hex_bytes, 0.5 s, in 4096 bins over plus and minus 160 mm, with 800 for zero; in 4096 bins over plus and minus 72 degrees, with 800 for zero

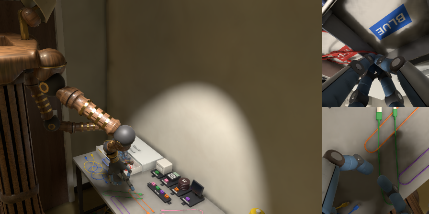R -177 1201 1524, 32 95 -1, -77 25 -59, 19, tips 0 -19 163, 146 0 158, 0 19 163, -146 0 157. L -208 1205 1853, 35 94 -1, -65 25 72, 0, tips 0 9 181, 11 0 184, -1 -11 184, -11 0 183. Base. Camera 1277, 2 38 92, 100 -6 0

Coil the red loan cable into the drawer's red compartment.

8D88007CD8227E780EE008007D580880080080080082B8028008008007D37BE7717F88107FEFFF800800800800800800800800800800800800800800800
